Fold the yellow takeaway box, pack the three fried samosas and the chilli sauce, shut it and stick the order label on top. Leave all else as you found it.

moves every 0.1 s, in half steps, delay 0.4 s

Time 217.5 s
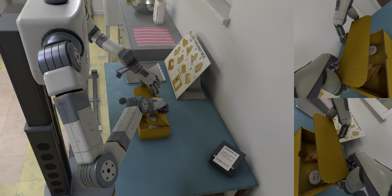C542 R526709444541591507546473585037t515520624i521573625m504572625r488572622l472574609e468667343 L519709487540591507430526566037t515480625i520427625m504428625r488428622l472426609e427666559

R503508499t500505499i501497500m500501500 L502510497t501493499i501505500
Rt499502500i501498500 Li501506500
Rt500502500i501499500m500502500 Lt500492498
R503500495498500503500t500502500m500501500 L502502504502498504500t499503499i502496499m500490500r500490500l500490500
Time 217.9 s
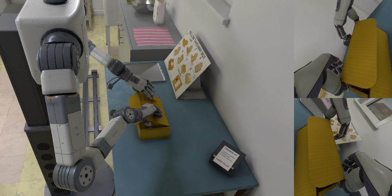C542 R522715444554584509541464584032t515523624i520572625m504569625r488568622l472570609e455671343 L516715486555583508435536567038t517479625i520425626m504428625r488428622l472426609e414670553

R510490485496500510500t501502500i500500499m500499500 L505492518501500510500t499509499i502490499m500487500r500488500l501489501
R519478477495500518500t501500500i500501500m500501500r500502500l500502500 L511480528499500521500t498511500i502488499r500488500l501491500
R530466479495500527500t501499500i499501500r500503500l500503500 L521466530498500529500t499510500i501490500
R536456485493500533500m500502500 L529456525496500533500t499505500i499497500l500497499
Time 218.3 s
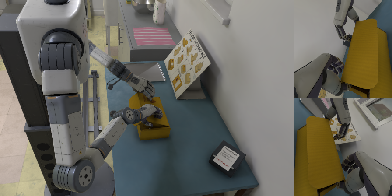C542 R523715443554584509542464584036t514521625i521572625m504571625r488568622l472570609e454671343 L516715486554583508435536567037t517479624i520425626m504428625r488428622l472425609e414670553

R539452494492500535500r500501500 L533452519495500535500
R536446499494500532500 L532446513496500533500i499502500
R529438499496500526500t500499500i501499500m500502500r500504500l500505500 L527438510496500526500
R521432497497500519500 L520432510495500518500
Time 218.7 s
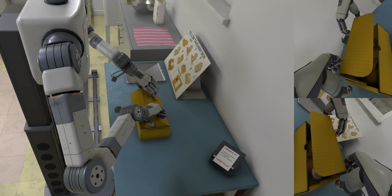C542 R527709439538592506547475585038t515521625i520575625m504572625r488570622l472572609e469663338 L519709491539592506430525566062t515491624i523413625m504415625r488414622l473414609e427661564

R515430495499500513500 L514430509497500512500
R511440490501500510500 L508436505500496512500
R503472476504504505500 L499460494500486514500e531494496
R498500461506508502500 L491480485501478517500
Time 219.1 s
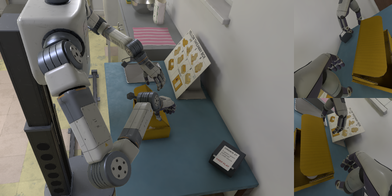C542 R533696439520598503551487585039t515520625i521574625m504574625r488573622l472576609e484654338 L524697494521598504426513566061t515491624i521414625m504415625r488414622l473412609e441654570

R493512455507508500500 L485488479500476519500
R494510456507508500500 L485488479501476517500
R496510457507508500500 L486488481503476518500
R495512459507508500500 L487490483503476518500
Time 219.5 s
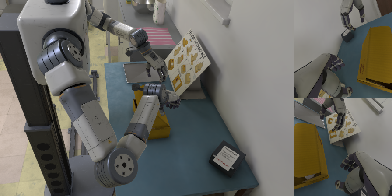C542 R534689434516599504553488584039t515520625i521574625m504574625r488575622l472577609e484649334 L524688493510599505420505559061t515491624i521414625m504415625r488414622l473412609e448652569

R495512459507508500500 L490492482503476518500
R494512456506508502500 L489494479503476518500
R494512456506508502500 L493494477503476518500
R494512456507508500500 L497498472502476520500
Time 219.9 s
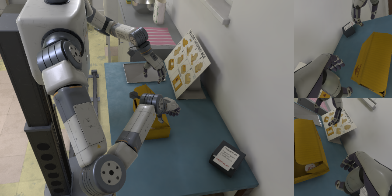C542 R533692425517598509558483580039t515520625i521574625m504574625r488575622l472577609e477645326 L520686489496600506410494544061t515491624i521414625m504415625r488414622l473412609e454656563

R494512456507510500500 L502504463503476521500
R494510456507510500500 L505508458503476521500
R494510456507508500500 L510510454503476521500
R493512458507508500500 L511512453503476521500e548510438
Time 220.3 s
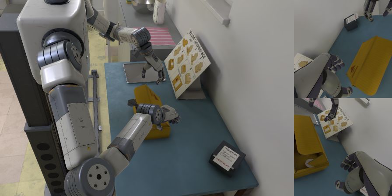C542 R531694417517598513563480575039t515520625i521574625m504574625r488575622l472577609e470639320 L518685484482598505406481527061t515491624i521414625m504415625r488414622l473412609e462660555

R493512458506508502500 L511514453505478522500e551496449
R496510465504506500500 L509510463503482518500e544490464
R498506480 L506504480501490510500e524492480
hold
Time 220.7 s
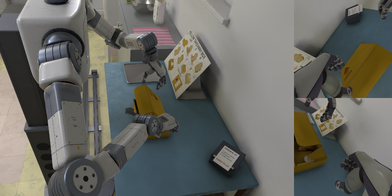C542 R530696408518597517567476570039t515520625i521574625m504574625r488575622l472577609e464632315 L519687475466594503407466510061t515491624i521414625m504415625r488414622l473412609e472664542

hold
L499502502
Lt500499500i500501500m500501500r500501500l500501500
L498516499500498500500
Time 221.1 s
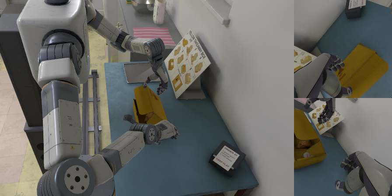C542 R530697403518597518569474567039t515520625i521574625m504574625r488575622l472577609e461629313 L520688470458591501409458502061t515491624i521414625m504415625r488414622l473412609e477662537

L493534500
L486540500502496494500
L479538499501496484500
L472532496500498474500
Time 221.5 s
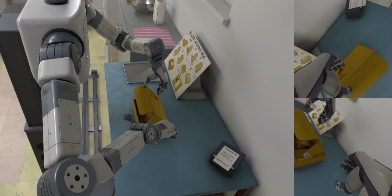C542 R530697403518597518569474567039t515520625i521574625m504574625r488575622l472577609e461629313 L520689470458591501409458502060t515491624i521415625m504416625r488415622l473413609e477663537

L466528498500500467500
L467528496500500462500
L470528495501500461500
L472530496500500460500i499501500
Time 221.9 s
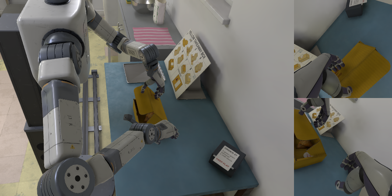C542 R530697403518597518569474567039t515520625i521574625m504574625r488575622l472577609e461629313 L516697470467594500406467499060t515491624i521415625m504416625r488415622l473413609e470666540

L474530496498500461500
L478530498500500462500e451508518
L481530497500500462500
L487522499500500474500t500500501
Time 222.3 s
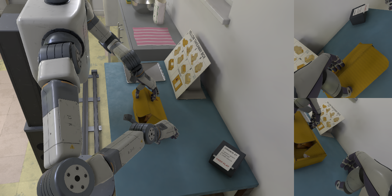C542 R530697403518597518569474567039t515520625i521574625m504574625r488575622l472577609e461629313 L511703469495600500400495499060t515491624i521415625m504416625r488415622l473413609e458669545

L494512498500500488500
Li501501500
Lt500501500
hold
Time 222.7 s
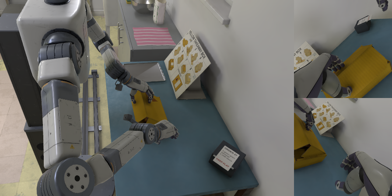C542 R530697403518597518569474567039t515520625i521574625m504574625r488575622l472577609e461629313 L508708468519598500402519500060t515490624i521415625m504416625r488415622l473413609e449671548

L502502501501500498500t500501500m500505500r500505500l500506500
L500506500500500488500
L500510500501500477500m500505500r500505500l500506500
L499512502501500472500t500499500i500501500m500499500r500504500
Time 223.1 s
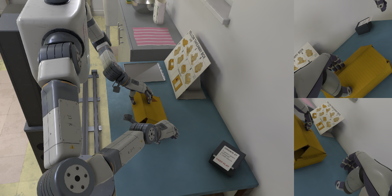C542 R530697403518597518569474567039t515520625i521574625m504574625r488575622l472577609e461629313 L508708468521598500402521499060t515491625i521416625m504416625r488415622l473413609e448671548

L499512502499500471500t501492500i499504500m500501500
L502510501500500469500
L504510500500500469500t501493500i500504500m500502500r500502500l500502500e486504500
L506510499500500467500t500494499i500505500m500504500r500504500l500504500e489504498
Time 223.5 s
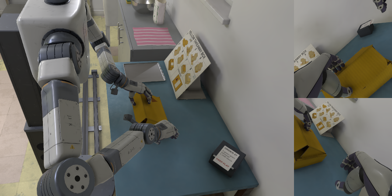C542 R530697403518597518569474567039t515520625i521574625m504574625r488575622l472577609e461629313 L508710468533594501406533500058t515492625i521416625m504421625r488421622l473420609e445672548

L504510500500500469500t501494499i500505500r500504500l500504500
L498516499499500478500i500505500m500504500r500504500l500504500
L492520497500500488500t501495500i500505500m500504500r500503500l500503500
L489522498499500497500t501495500i500505500r500503500l500503500
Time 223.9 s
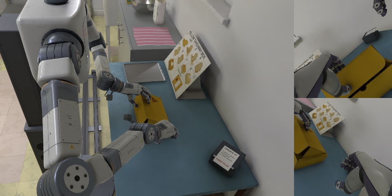C542 R530697403518597518569474567039t515520625i521574625m504574625r488575622l472577609e461629313 L509711468553585501415553500048t515485624i521420625m504422625r488424622l473422609e441673548

L489520498500500504500t500494500m500504500r500502499
L492514497i500506499m500505499r500502499l500503500
Lt500495499i500506499m500505499l500503500
Li500506499m500505499l500503500
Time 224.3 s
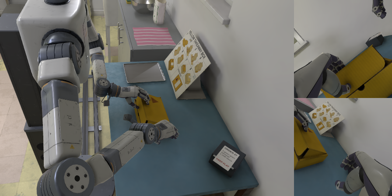C542 R530697403518597518569474567039t515520625i521574625m504574625r488575622l472577609e461629313 L509714468562579501421562500043t515482624i521423626m504424626r488427622l473426609e439674547

Lt500496499
hold
L497500501501500510500t500498500i500502500m500502500
L497500501500500526500t500501500i500499500m500499500l500499500
